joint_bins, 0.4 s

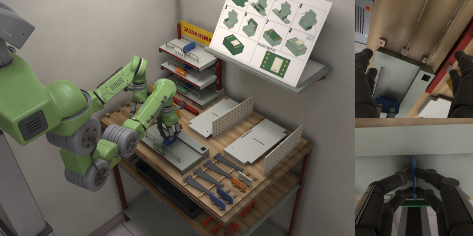R joints -15 1 71 27 139 121 -112, 550 -74 934, 1 1 -100, -9 -100 -1, 0, tips 18 -6 146, 18 7 145, -18 7 146, -18 -5 146. L joints -10 13 44 51 126 140 -26, 575 107 952, 0 0 -100, 95 30 0, 126, tips 18 74 147, 18 -74 146, -18 -74 146, -18 74 146. Torso joints 775. Base. Camera -279 -987 2062, 53 55 -64, 68 -73 -6

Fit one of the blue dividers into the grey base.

129 127 129 128 128 128 127 0 128 128 128 128 128 128 128 128 128 128 128 128 128 128 128 128 128 128 128 255 128 128 128 128 128 128 128 128 128 128 128 128 128 128 128 128
